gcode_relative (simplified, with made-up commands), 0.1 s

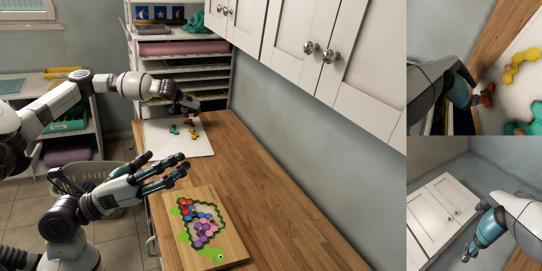R 666 -255 411, 78 60 19, 49 -77 42, 119, tips 21 -14 152, 30 130 154, 6 130 155. L 861 593 63, 6 48 -87, -100 -2 -8, 11, tips 22 -36 153, 23 -80 155, 9 -54 93. Camera 653 -773 803, 17 83 -53, 98 -17 5

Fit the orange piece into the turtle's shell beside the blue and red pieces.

T2 G91 G1 X0.3 Y0.7 Z-3.1 A0.0 B0.0 C0.0 S10.7
